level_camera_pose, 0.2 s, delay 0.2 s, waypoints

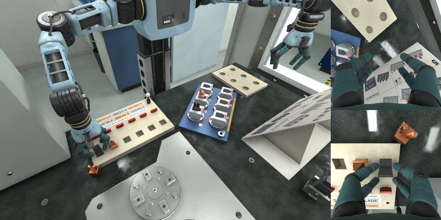R -262 507 317, 1 100 -1, -84 0 -54, 29, tips 19 -22 131, 19 23 131, -19 23 131, -19 -23 131. L 477 348 596, 1 100 0, 99 -1 -11, 60, tips 19 38 131, 19 -38 131, -19 -38 131, -19 38 131. Base. Camera 548, -2 71 70, 100 2 0
R435627329501600499416500446029t500500500i500500500m500500500r500500500 L619587399501600500599499489060t500500500i500500500m500500500r500500500 B500500500

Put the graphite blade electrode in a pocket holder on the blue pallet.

R435627329501600499416500446007t500508499i500492499m500487499r500510500 L619587399501600500599499490060
